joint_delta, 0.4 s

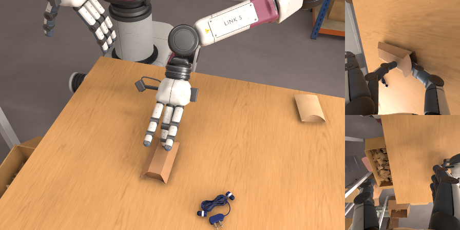R joints 152 2 76 90 -53 -80 -10, 525 80 227, 0 0 -100, 0 100 0, 126, tips 0 -75 145, 23 74 147, 0 74 147, -23 74 147. L joints 128 72 60 133 -140 -60 77, 609 312 30, 61 1 -79, -79 0 -61, 24, tips 0 22 145, 23 -101 131, 0 -20 146, -23 -101 131. Torso joints 74. Camera 1081 456 643, -66 -18 -73, -27 96 0

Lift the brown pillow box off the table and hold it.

R490518499507503523512496t500508500i500492500m500492500r500492500 L503502500504501497500492t500495500i500497498m500504500r500497498
